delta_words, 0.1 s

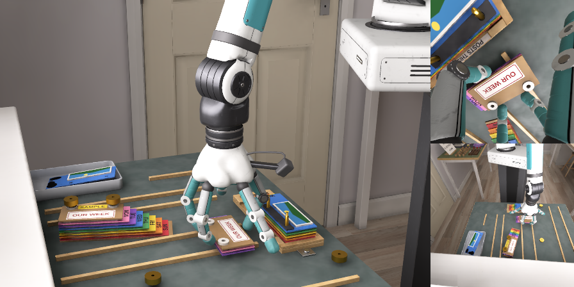R 15 475 904, 1 100 1, -94 1 -33, 66, tips 0 -41 146, 113 -37 129, 24 33 147, -24 33 147, -111 -36 131. Base. Camera 1264, 0 34 94, 100 0 0

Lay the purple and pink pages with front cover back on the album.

R down 11 tipaway 0t500500500i500500500m500500500r501499500l497499497 B500500500
